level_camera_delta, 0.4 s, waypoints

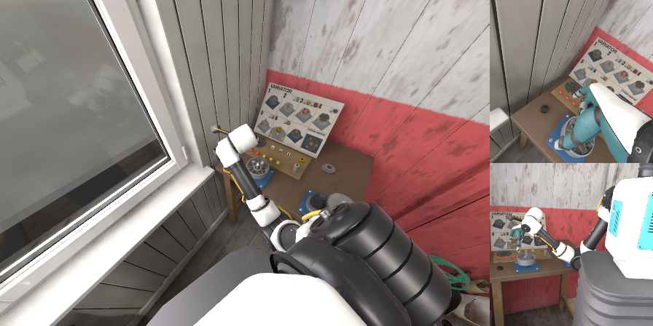R -13 499 518, -16 97 17, 32 -11 94, 66, tips 15 -9 124, 15 102 124, 6 43 74, -10 40 66, -21 39 59. Base. Head -36 48. Camera 1490, 1 75 66, 100 -1 0

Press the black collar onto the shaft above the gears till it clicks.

R490514513507522507468t500521501i500478501m500500500r500500500l500500500 B500500500
